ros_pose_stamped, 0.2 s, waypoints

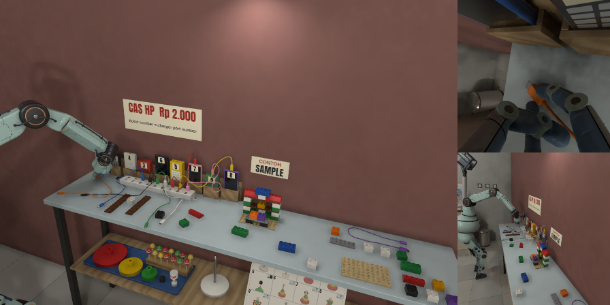R 539 -279 31, 43 55 -72, -42 -58 -69, 24, tips 0 28 103, 10 6 149, -18 9 150. Base. Camera -866 -1158 829, 91 13 -39, 15 -99 4
pose: {position: {x: 0.5390, y: -0.2789, z: 0.0309}, orientation: {x: -0.880, y: 0.292, z: -0.126, w: 0.352}}
gripper: {position: 0.0239}
thumb: {thumb_x: 0.0000, thumb_y: 0.0283, thumb_z: 0.1026}
index: {index_x: 0.0097, index_y: 0.0061, index_z: 0.1488}
middle: {middle_x: -0.0182, middle_y: 0.0086, middle_z: 0.1505}
base: {forward: 0.0000, left: 0.0000, turn_left: 0.000}

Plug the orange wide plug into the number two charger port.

pose: {position: {x: 0.5246, y: -0.2821, z: 0.0537}, orientation: {x: -0.899, y: 0.240, z: -0.162, w: 0.328}}
gripper: {position: 0.0142}
thumb: {thumb_x: 0.0000, thumb_y: 0.0282, thumb_z: 0.1027}
index: {index_x: -0.0009, index_y: 0.0063, index_z: 0.1445}
middle: {middle_x: -0.0083, middle_y: 0.0074, middle_z: 0.1474}
base: {forward: -0.0001, left: -0.0001, turn_left: 0.000}
